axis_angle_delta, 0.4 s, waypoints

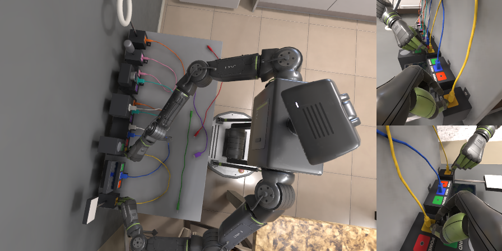R 617 162 69, 74 -1 -68, 3 100 2, 2, tips 18 35 124, 17 59 125, 6 45 63, -10 43 56, -22 41 51. L 614 400 69, 79 -5 -61, 4 100 -2, 3, tips 17 -34 124, 16 -59 125, 7 -45 63, -10 -43 56, -22 -42 51. Base. Camera 339 145 1131, 2 -14 -99, -99 -15 1

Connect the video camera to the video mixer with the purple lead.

right position: -4.8 -0.2 6.2; gripper: 0.6; thumb: -0.2 -0.4 0.0; index: -0.1 0.2 0.0; middle: 0.0 -0.2 0.9; ring: 0.0 -0.4 0.5; little: 0.0 -0.1 0.4
left position: -4.4 0.0 6.1; gripper: 0.7; thumb: -0.2 0.3 0.0; index: -0.1 -0.3 0.0; middle: 0.0 0.3 0.8; ring: 0.0 0.2 0.8; little: 0.0 0.1 0.4
base: 0.0 0.0 0.0
